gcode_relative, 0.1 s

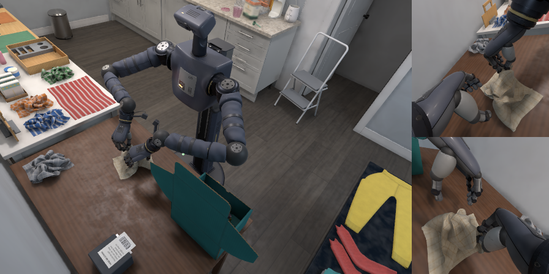R 490 -11 103, -6 14 -99, 93 37 0, 0, tips 14 39 123, 21 49 125, 3 47 123, -13 46 122, -28 49 109. L 494 96 128, -11 -16 -98, -81 58 0, 62, tips 15 -8 124, 21 -85 125, 4 -86 125, -13 -86 121, -27 -88 110. Base. Camera 868 768 1057, -55 -44 -71, -70 71 11

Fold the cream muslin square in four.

T1 G91 G1 X0.0 Y0.0 Z0.0 A0.0 B0.0 C0.0 S0.1
T2 G91 G1 X-1.0 Y2.6 Z2.2 A0.3 B-0.2 C0.1 S62.5
